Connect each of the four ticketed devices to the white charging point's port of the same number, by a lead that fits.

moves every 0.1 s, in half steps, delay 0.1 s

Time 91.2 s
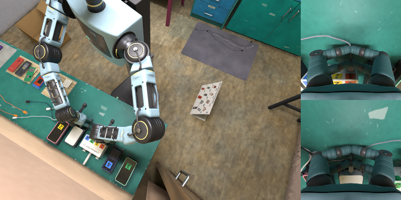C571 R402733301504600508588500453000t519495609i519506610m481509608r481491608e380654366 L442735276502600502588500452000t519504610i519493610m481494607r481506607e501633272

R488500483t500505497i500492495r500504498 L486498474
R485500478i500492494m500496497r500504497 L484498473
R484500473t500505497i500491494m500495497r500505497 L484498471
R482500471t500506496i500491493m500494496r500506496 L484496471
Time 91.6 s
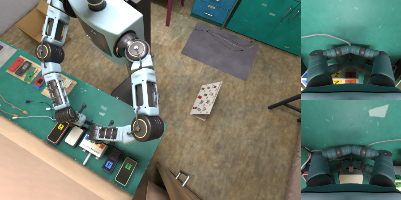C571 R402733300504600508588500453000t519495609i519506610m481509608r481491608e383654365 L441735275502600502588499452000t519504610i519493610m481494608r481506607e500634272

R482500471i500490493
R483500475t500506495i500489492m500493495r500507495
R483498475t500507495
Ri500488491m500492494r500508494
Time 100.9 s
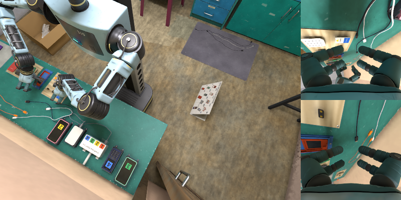C571 R314717346458583464495458410029t519478609i519522609m481522609r481478609e318633429 L363717335440580494481478404028t519522609i519478609m481478609r481522609e450640295

B510483539
B506491522
hold
hold
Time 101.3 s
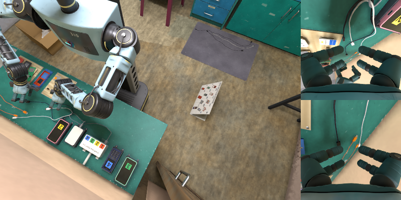C571 R312717330462583459506458410029t519478609i519522609m481522609r481478609e306633413 L362717325441580487493478403028t519522609i519478609m481478609r481522609e454640296

hold
hold
hold
hold
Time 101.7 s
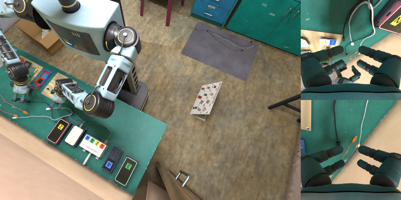C571 R313716330462583459506457410029t519478609i519522609m481522609r481478609e306633414 L363717325441580486493478403028t519522609i519478609m481478609r481522609e453640296

hold
hold
R503502503505500497500t500505500i500495500m500495500r500505500 L506502501501500496500t500495500i500505500m500505500r500495500
R503510505513500491500 L506506501503500488500
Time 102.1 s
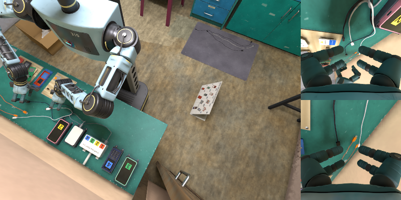C571 R313716330462583459506457410029t519478609i519522609m481522609r481478609e306633413 L363717325441580487493478403028t519522609i519478609m481478609r481522609e453640296

R502526507529500474500t500505500i500495500m500495500r500505500 L510516502507500473500t500495500i500505500m500505500r500495500
R502540509543500459500t500501499i500498499m500498499r500502499 L514526503508500457500t500499499i500502499m500502499r500498499
R504550509554500449500t500505497i500492495m500492495r500508495 L519534505512500443500t500494496i500508495m500508495r500492495
R506548508556500446500t500502499i500497498m500497498r500503498 L521536505514500433500t500497498i500504498m500504498r500496498
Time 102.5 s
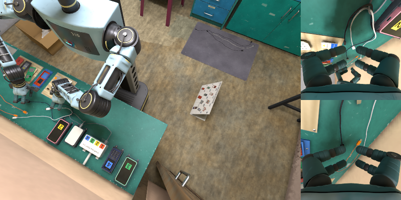C571 R313720331472591470501470405019t519483609i519518609m481518609r481483609e306633411 L364720325451587489491482402018t519517609i519483609m481483609r481517609e450637297

R507536504546500456500t500505497i500493496m500493496r500507496 L521536507517500432500t500494497i500509495m500508495r500491495
R510522502532500469500t500499502i500502503m500502503r500498503 L520530509515500438500t500502502i500498502m500498502r500502502
R508510502517500481500t500498502r500497503 L516522510514500452500t500502503i500497503m500497503r500503503
Rm500504503 L512514509509500469500
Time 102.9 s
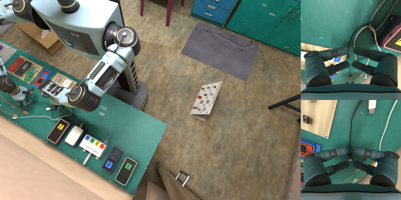C571 R313728333496600497497496400010t519487606i519512606m481512606r481488606e306636402 L368726325486599496486494401007t519512606i519490605m481489605r481510605e440637304

L509506506506500483500t500501501
hold
hold
hold
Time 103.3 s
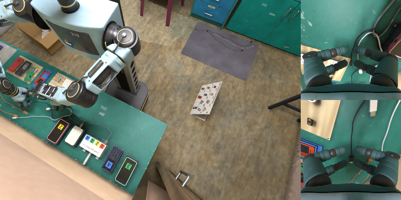C571 R314728333500600500497500400015t519484609i519515609m481516609r481484609e306637400 L369728327500600500486500401014t519515609i519485609m481485609r481515609e436640307

hold
L498502501501502506500
L491504504501504513500
L478510505506508528500
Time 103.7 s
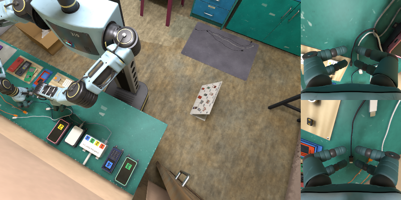C571 R314728333500600500497500400016t519484609i519515609m481516609r481484609e306637400 L369728327499600501485500401014t519515609i519485609m481485609r481515609e436640308

L466514506510512542500
L455518508512514554500
L451520507511516558500
L457522508510514552500
